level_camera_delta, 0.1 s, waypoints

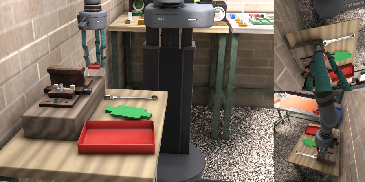R -163 380 1254, 0 100 1, 92 -1 39, 52. Base. Camera 521, 0 37 93, 100 1 0

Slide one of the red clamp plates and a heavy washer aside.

R500515502501495500490 B500500500
